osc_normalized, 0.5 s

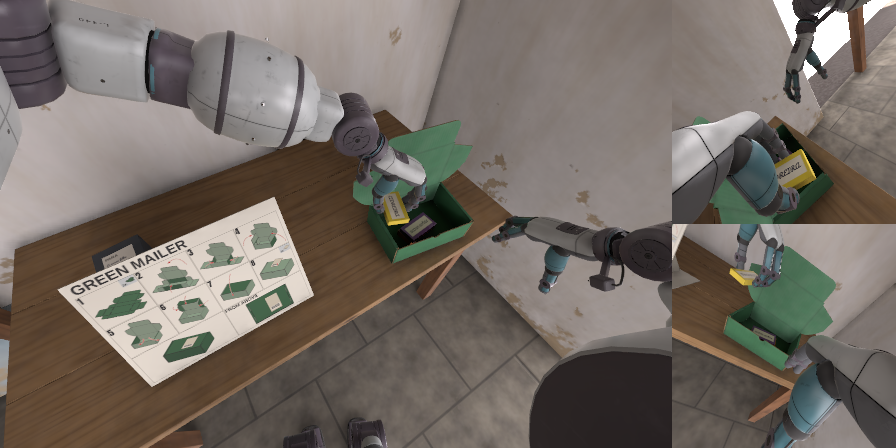R 361 -484 155, 0 0 -100, 97 25 0, 119, tips 21 -14 152, 30 130 153, 6 130 154. L 520 -214 213, -1 1 -100, -5 100 1, 47, tips 21 -21 153, 30 -88 154, 6 -89 154. Base. Camera 118 -11 744, 57 -8 -82, -14 -99 0

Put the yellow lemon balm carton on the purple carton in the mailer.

[0.000, 0.000, 0.000, 0.000, 0.000, 0.000, -1.00, 0.000, 0.000, 0.000, 0.000, 0.000, 0.000, 0.000, 0.000, 0.000, 0.228, -0.516, -0.173, 0.006, -0.002, 0.544, 0.45, 0.000, 0.000, 0.000, 0.000, 0.000, 0.000, 0.000, 0.000, 0.000, 0.000, 0.000, 0.000]
